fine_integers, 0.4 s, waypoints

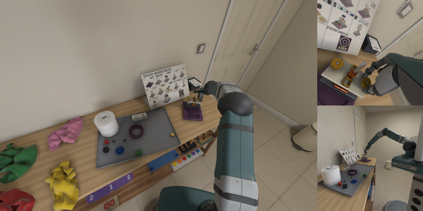R 790 18 127, 2 2 -100, 100 -2 2, 4, tips 5 33 125, 27 59 126, 7 45 69. Base. Camera 19 190 780, 69 15 -71, 21 -98 0
78993,1799,12723,22405,22007,367,373,512,3310,12493,2704,5866,12585,672,4498,6933,0,0,0

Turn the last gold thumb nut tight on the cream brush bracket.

78989,1810,12685,22412,22006,366,0,1429,4189,12288,2321,5023,12278,672,4494,6862,-5,0,3
